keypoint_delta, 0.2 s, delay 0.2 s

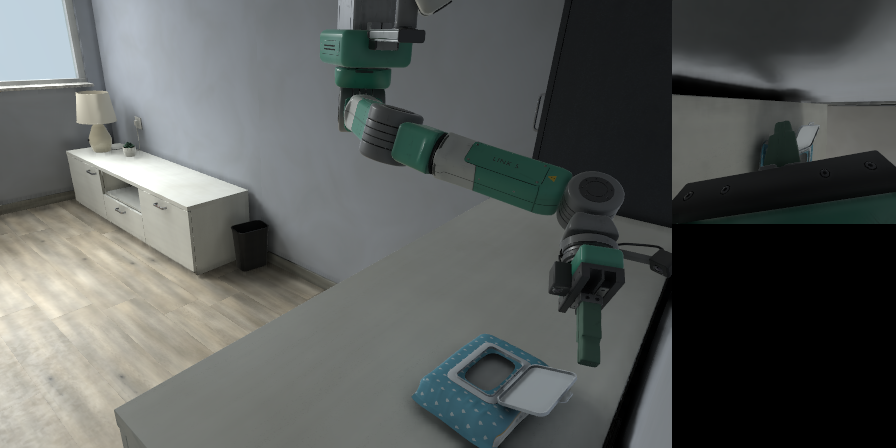R 313 341 429, -26 57 -78, -18 -82 -54, 0. Base. Camera 1260, 1 39 92, 100 -3 0

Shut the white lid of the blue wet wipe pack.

R476533468502504503500496498 B500500500
